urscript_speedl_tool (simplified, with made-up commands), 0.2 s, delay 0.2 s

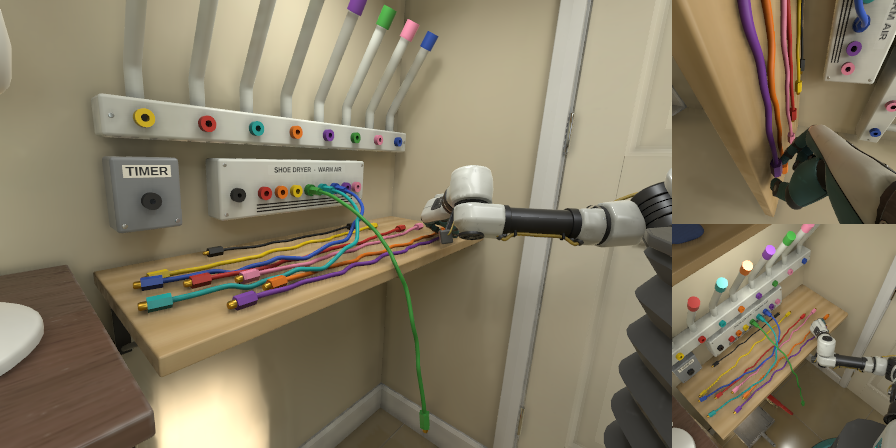R 284 178 791, 55 61 57, -71 -2 71, 12, tips 16 28 124, 15 66 126, 6 43 74, -10 40 66, -21 39 60. Base. Camera 979, 1 20 98, 100 -3 0

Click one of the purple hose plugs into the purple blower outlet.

speedl(in_tool([0.002, 0.007, 0.002, 0.17, -0.07, -0.07]), a=5)
rq_move(223)
set_thumb([0.000, 0.000, 0.000])
set_index([0.000, 0.000, 0.000])
set_middle([0.000, 0.000, 0.000])
set_ring([0.000, 0.000, 0.000])
set_little([0.000, 0.000, 0.000])
set_base([0.000, 0.000, 0.00])
